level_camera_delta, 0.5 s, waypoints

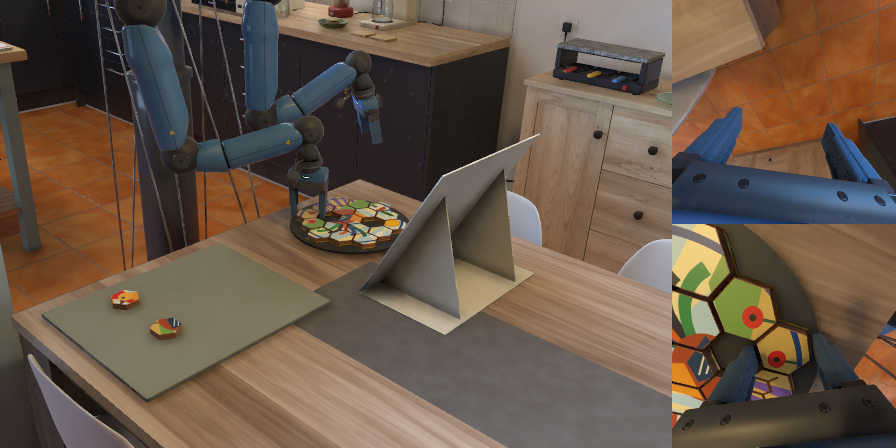R -53 798 1728, 0 100 0, -97 0 23, 66. L 125 704 2102, 21 97 6, -29 0 96, 94. Base. Camera 1568, 1 43 90, 100 -3 0

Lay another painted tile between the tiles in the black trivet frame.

R472465466500531500500 L500500500 B500500500
